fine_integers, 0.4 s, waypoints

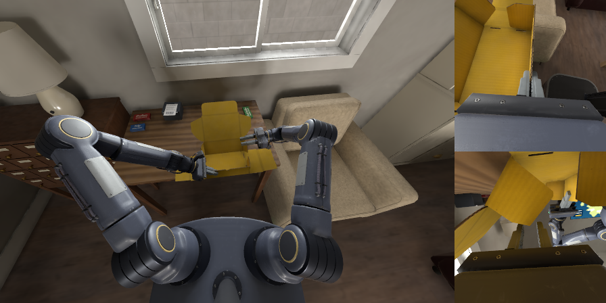R 565 -84 870, -13 98 -14, -99 -14 0, 25. L 403 60 820, 10 -74 -67, -99 -13 0, 3. Base. Head 0 54. Camera 47 0 1504, 58 0 -82, 0 -100 0
56454,-8396,87009,-14185,12434,12343,2483,40291,6045,81998,18557,-16213,8265,275,0,0,0,-8,9503

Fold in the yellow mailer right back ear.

55708,-8517,85357,-14161,12428,12260,6003,40270,6035,81991,18567,-16192,8238,28,-12,0,0,-5,9500
